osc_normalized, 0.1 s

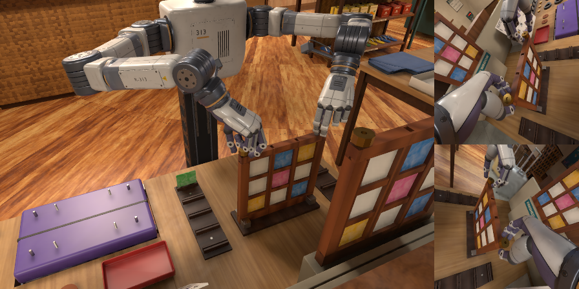R 630 -130 277, 0 -1 -100, 61 79 -1, 28, tips 15 25 125, 24 68 125, 6 68 125, -10 41 66, -21 39 59. L 629 101 275, 0 1 -100, -66 75 1, 29, tips 15 -25 124, 24 -69 125, 6 -69 125, -10 -40 63, -22 -40 57. Base. Camera 1135 -393 719, -74 29 -60, 38 92 -3

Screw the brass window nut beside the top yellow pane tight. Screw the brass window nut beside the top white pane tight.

[-0.004, 0.001, 0.004, 0.004, -0.001, 0.253, 0.62, 0.000, 0.000, 0.000, 0.000, 0.000, 0.000, 0.000, 0.000, 0.000, 0.000, 0.000, 0.000, 0.000, 0.000, 0.000, 0.003, -0.005, -0.001, 0.008, -0.005, 0.271, 0.39, 0.000, 0.000, 0.000, 0.000, 0.000, 0.000, 0.007, 0.003, 0.004, 0.001, 0.000, 0.009, -0.002, 0.002, 0.007, 0.000, 0.000, 0.000]
